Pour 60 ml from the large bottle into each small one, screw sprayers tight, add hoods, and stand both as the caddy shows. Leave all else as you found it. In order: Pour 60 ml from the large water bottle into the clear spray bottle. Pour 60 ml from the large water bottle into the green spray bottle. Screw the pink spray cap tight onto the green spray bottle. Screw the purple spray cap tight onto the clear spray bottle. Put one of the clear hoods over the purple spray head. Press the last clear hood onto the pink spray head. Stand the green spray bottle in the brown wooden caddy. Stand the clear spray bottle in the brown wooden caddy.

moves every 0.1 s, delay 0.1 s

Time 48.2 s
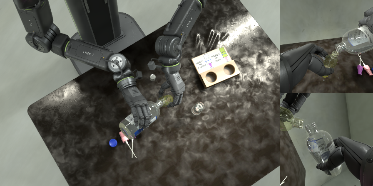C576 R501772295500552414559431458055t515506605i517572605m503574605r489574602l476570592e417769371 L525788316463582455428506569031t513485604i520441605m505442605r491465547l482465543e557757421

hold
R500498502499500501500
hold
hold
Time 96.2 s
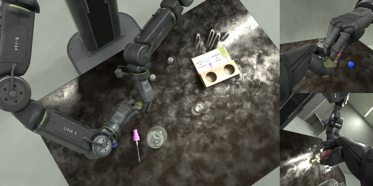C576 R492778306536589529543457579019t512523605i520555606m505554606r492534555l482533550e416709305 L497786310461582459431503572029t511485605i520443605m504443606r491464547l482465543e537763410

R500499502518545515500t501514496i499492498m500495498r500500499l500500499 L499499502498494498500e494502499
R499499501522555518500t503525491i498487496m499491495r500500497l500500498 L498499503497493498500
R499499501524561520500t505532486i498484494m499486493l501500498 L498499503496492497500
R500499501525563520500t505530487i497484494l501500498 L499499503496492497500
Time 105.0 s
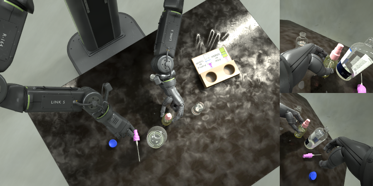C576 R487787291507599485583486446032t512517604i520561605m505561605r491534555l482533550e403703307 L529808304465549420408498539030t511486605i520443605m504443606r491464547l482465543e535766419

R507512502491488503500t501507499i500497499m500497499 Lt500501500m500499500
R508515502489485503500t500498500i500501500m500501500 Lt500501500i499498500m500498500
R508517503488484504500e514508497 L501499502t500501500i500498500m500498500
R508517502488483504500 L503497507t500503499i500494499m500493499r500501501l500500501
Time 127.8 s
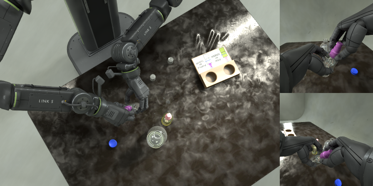C576 R491777306535590527559502419016t512523604i519552605m505551605r492534551l483533546e397698309 L495786310477579443417514554032t512484605i520440606m505440606r491464547l482465543e527765411

R499500502523564520500t503522492r500500498l500501498 L499500502497492497500
R499499502524564520500e542501488 L499500502497491497500
R500499502524563520500 L499500503497491497500
R501498502524563520500r500501498l500500498e549497490 L499500502496492498500
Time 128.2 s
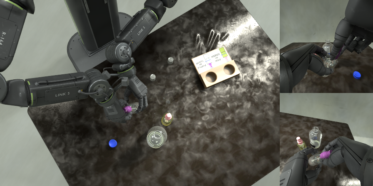C576 R490778306535590527496530405016t512523604i519552605m505552605r492534550l482534545e409699305 L495786310484578439413518546032t512484605i520440606m505440605r491464547l482465543e523766411

R501498503522559519500e549492492 L499500502497492498500e493499496
R502498503520553517500e548482495 L500499502497493498500e496498495
R502497502513536512500 L500499502
Rr499501499l500501500 L500499501
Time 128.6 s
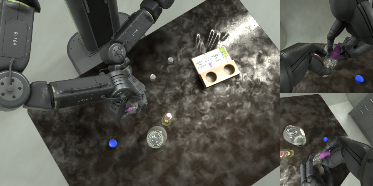C576 R491778306535590527437543435016t512523604i519552605m505552605r492535548l482534543e424695303 L495786310491576435410521538032t511484605i520440606m505440605r491464547l482465543e521766410

hold
hold
R500499501500500500500
hold
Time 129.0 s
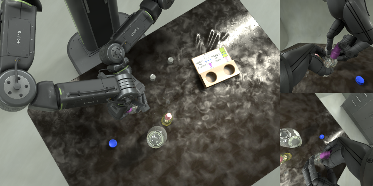C576 R491778306534590526433543440016t511523604i519552605m505552605r491536547l482535543e425694303 L495786310491576435410522538032t512484605i520440606m505440605r491464547l482465543e521766410

Rt502511497i499494498m500495498
Rt501500500i500499500m500499500
Rt500499500i500501500m500501500
Rt500499500i500502500m500501500 Lt503475493i498514496m501512496
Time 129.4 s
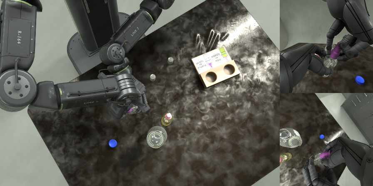C576 R491778306534590526433543440019t511522604i520553606m505553606r491536547l482535543e425694303 L495786310491576435410522538032t512484605i520440606m505440605r491464547l482465543e521766410

Rt500499500i500502500m500502500
Rt500498500i500503500m500502500
Rt501493500i500508500m500510499r500500501l500499502
Rt501495500m500510499r500499505l501498503
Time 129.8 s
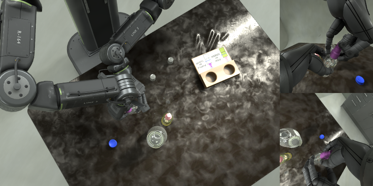C576 R491777306534590526433543440025t511519604i520557606m505557606r491536547l482535543e425694303 L495786310491576435410522538032t512484605i520440606m506440605r491464547l482465543e521766410

Rl500498504
Rm501502500r500499503l500499502
Rm501499500r500500502l500500501
Rr500500502l501500501
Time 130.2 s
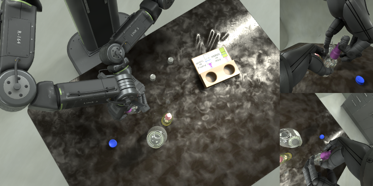C576 R491777306534590526433543440035t512516604i520563606m505564605r491534552l482533547e425694303 L495786310491576435410522538032t512484605i520440606m506440605r491464547l482465543e520766410

hold
Rr500500502l500500501
R500499502497492498500l500500501 L501499501500501500500
R500499501492479494500l500500501e490495500 L501499501501503501500
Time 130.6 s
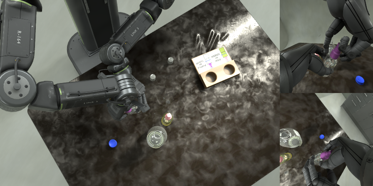C576 R491777306534590527434543438035t512516604i520563606m506563605r491534554l482533548e425694303 L495786310491576435410522538032t512484605i520440606m506440605r491464547l482465543e521766410

R500499501486463489500r500500501l500500501 L501499501501505501500
R500499502481449484500l500500501e465504504 L501499501502506502500
R500499502478441482500l500500501 L501499501503507502500
R500499503477437481500l501500501e447515510 L501499501503508503500
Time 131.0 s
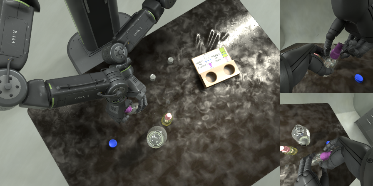C576 R491777306534590527480535409035t512516604i520563606m506563605r492534555l482533549e415694304 L495786310486577438412519544032t512484605i520440606m506440605r491464547l482465543e523765411

R499499502476436481500 L501499501503508503500
R500499502475436480500 L501499500503509503500
R499499501475436480500 L502499500503508502500
R499499502475436480500 L502499500503509502500
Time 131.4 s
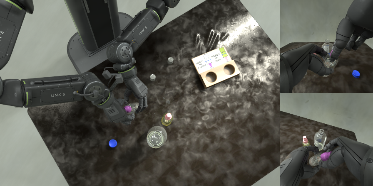C576 R491777306534590527560501420035t512516604i520563606m506563605r492534555l482533550e400698308 L495786310477579443417514554032t512484605i520440606m506440605r491464547l482465543e527765411

R499499502475435480500 L502499500503508503500
R499500502476435480500 L502499501503508503500
R498500501476435481500e505515500 L502499501503508503500e515497497
R498500501476435481500 L501498501503509503500
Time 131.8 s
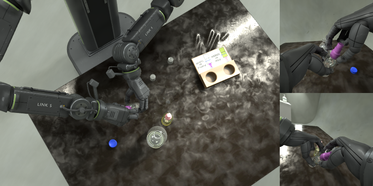C576 R491777306534590526593472476035t512516604i520563606m506563605r492534555l482533550e396701310 L495786310470580448421510561032t512484605i520440606m506440605r491464547l482465543e531764411

R498500501476436481500 L502499500503509502500
R498500501476436481500 L501499500503509502500
R499500501478438482500 L501499500503508503500
R500500501479442483500 L501498501502507503500
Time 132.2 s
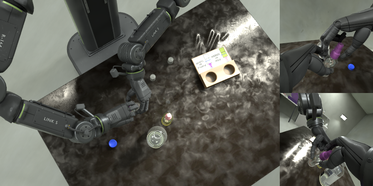C576 R490778306534590526568457560035t512516604i520563606m506563605r492534555l482533550e406706307 L495786310462581455428505570032t512484605i520440606m506440605r491464547l482465543e536763410

R501499501484455487500 L501498501502506502500
R501499501490472492500 L501498501
hold
hold
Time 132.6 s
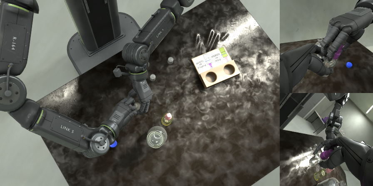C576 R491778306534590527541460582035t512516604i520563606m506563605r492534555l482533550e415708305 L495786310459581458431503573032t512484605i520440606m506440605r491464547l482465543e538762409

hold
hold
hold
Lt504475493i498513497m499512496
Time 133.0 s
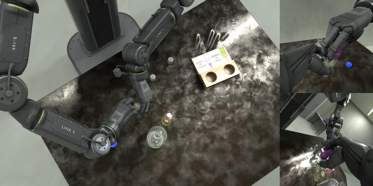C576 R491778306534590527541460582035t512516604i520563606m506563605r492534555l482533550e415708305 L495786310459581458431503573032t512484605i520440606m506440605r491464547l482465543e538762409

hold
L501500502
hold
hold
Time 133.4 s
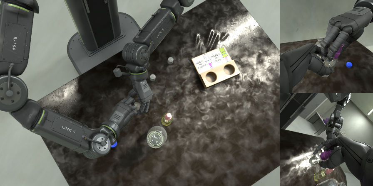C576 R491778306534590527541460582035t512516604i520563606m506563605r492534555l482533550e415708305 L495786310459581458431503573032t513484605i519440606m506440605r491464547l482465543e538762410

hold
R500500502t501503500i500496499m500497500 Lt502472491i499515496m499514495
R501500502t501505500i500494499m500495500 L500499501t503469489i499517495m499515494
Ri500494500
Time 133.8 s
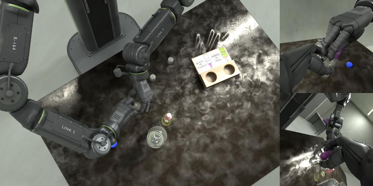C576 R491778306534590527541460582028t513519604i520559605m506560605r492534555l482533550e415708305 L496786310459581458431503573031t513484605i520440606m506440605r491464547l482465543e538762410

R501500502t500504500m500495500 Lt503469489m499516494
Rt500504500i500496500m500495500
R500500502501503500500i500495500m500495500e501498499
R500499502505514504500t500504500i500495500m500495500 L500499502499498500500
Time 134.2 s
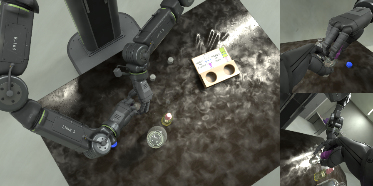C576 R491778306534590527541460582021t513522605i520555605m506555605r492534555l482533550e415708305 L495786310459581458431503573031t512484605i520440606m505440605r491464547l482465543e538762409

R500499501511529509500t500499500i500499500m500495500 L500499502498496499500
R500499501517545514500t501511497i499496498m499496498 L499499502498494498500
R499499501521556517500t503522493i499491497m499491496r500500498l500500498 L499499502497493497500
R499499502523562518500t504531487i498487495m499488493 L499499502497492497500
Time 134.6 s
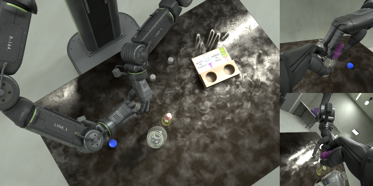C576 R491778306533590527575457550018t512523604i520553605m505553605r492534555l482533549e406706307 L496786310463581454427506569031t512483605i520440606m505440605r491464547l482465543e535763410

R500499502523564518500t504528488r500500498 L499499503497491498500
R500499502524565519500t503528488i498486495m499485493r500500498l501500498 L500499503497491498500
R500498501524565519500r500500498 L500499502496491498500
R500498501524565519500i497485495r500500498l501501498 L499500502496492497500
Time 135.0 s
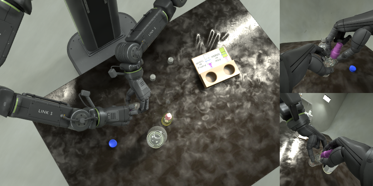C576 R491778307534590527590476464015t512525604i521552605m504553605r492534552l483533547e396701310 L495786310471580447420511560031t513483605i520440606m505440605r491464547l482465543e531765411

R500499500523564519500e507488496 L499500502496492497500
R499500501523564519500r500500498l500500498 L499500502497492497500
R498500501524564520500 L499500503497492498500
R498500502524564520500 L499500502497492498500
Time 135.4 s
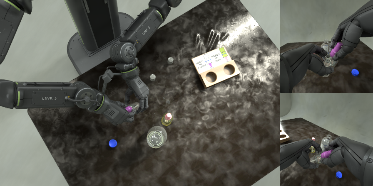C576 R491778306535589527543511410016t512525604i519553605m504553605r492534550l482533545e400699308 L495786310478578442416515552031t513484605i520440606m505440605r491464547l482465543e527765411

R499499502524563520500i498485494r500500498l500501499 L499500502497491497500
R500499502524563521500e548498488 L500500502497491497500t501469489e490500496
R499499502523563521500e551496490 L499500502497491497500
R500498503522559520500e550489492 L499500502497492498500
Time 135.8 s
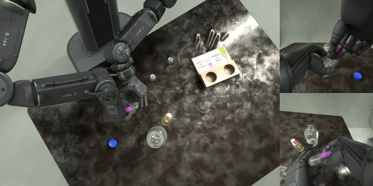C576 R491778306535590527477536410015t511525604i520552605m504553605r492534549l482534544e414699304 L495786310486577438412519544031t512484604i521440606m505440605r491464547l482465543e523766411

R500498503520553517500r500501499l500501499e546481495 L499500502497493498500e496499494
R500497502513536512500
R500497502507519506500t509527489i498487495 Lt506468489
hold
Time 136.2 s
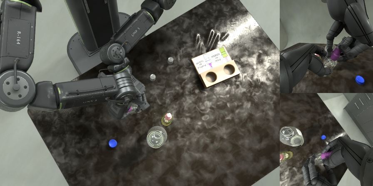C576 R491778307534590526434543438015t506525603i520550605m504554605r492535548l482535543e425695303 L495786310491576435410522538031t509484604i521441606m506440605r491464547l482465543e522765409

R499498501501502501500t512527489m500484492r500501499 L500500501
hold
Rt513527488 L501500501t508468489i497516495
hold
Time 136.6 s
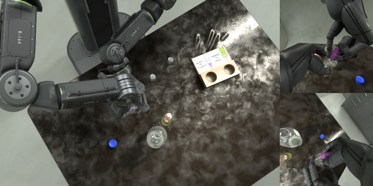C576 R491778306534590527433543440015t508525604i520550605m504554605r492536547l482535543e426695303 L495786310491576435410522538031t510484604i520441606m506440605r491464547l482465543e522765409

Rt506515496i498494498m501492497
Rt499500500i500499500m500500501
Rt498499500i500501500m500501500
Rt500499500i500502500m499502500
